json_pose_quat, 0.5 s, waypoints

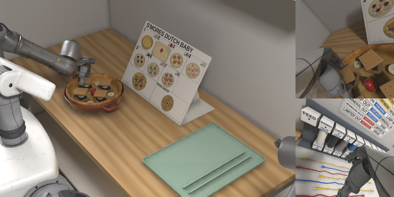R 714 -408 238, 0 0 -100, 97 -26 0, 104, tips 9 -10 133, 25 112 135, 7 113 135, -11 113 131. L 511 716 58, 0 0 -100, -61 -80 0, 36, tips 13 -15 126, 16 -86 127, 7 -47 80, -11 -44 71. Base. Camera -81 -942 1163, 39 72 -57, 87 -48 -1
{"right": {"position": [0.714, -0.408, 0.238], "rotation": [0.002, -0.793, -0.609, 0.001], "gripper": 0.104, "thumb": [0.009, -0.010, 0.133], "index": [0.025, 0.112, 0.135], "middle": [0.007, 0.113, 0.135], "ring": [-0.011, 0.113, 0.131]}, "left": {"position": [0.511, 0.716, 0.058], "rotation": [0.002, 0.947, -0.320, 0.000], "gripper": 0.036, "thumb": [0.013, -0.015, 0.126], "index": [0.016, -0.086, 0.127], "middle": [0.007, -0.047, 0.080], "ring": [-0.011, -0.044, 0.071]}, "base": [0.000, 0.000, 0.000]}

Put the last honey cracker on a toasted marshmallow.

{"right": {"position": [0.713, -0.408, 0.238], "rotation": [0.002, -0.793, -0.609, 0.000]}, "left": {"position": [0.513, 0.715, 0.067], "thumb": [0.014, -0.016, 0.127], "middle": [0.007, -0.047, 0.079]}}
